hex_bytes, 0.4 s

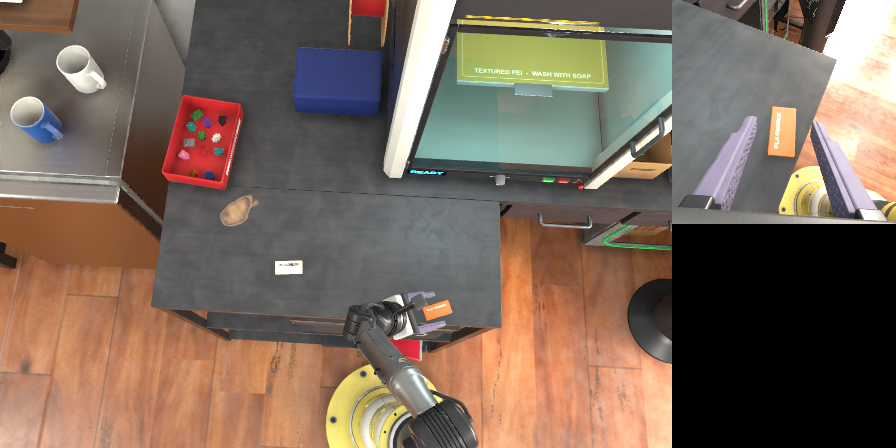R 212 1246 172, 69 69 21, 29 -1 -96, 54. Camera 2163, 0 96 28, 100 0 0

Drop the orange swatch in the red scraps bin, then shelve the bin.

7E180388880A8007F8533
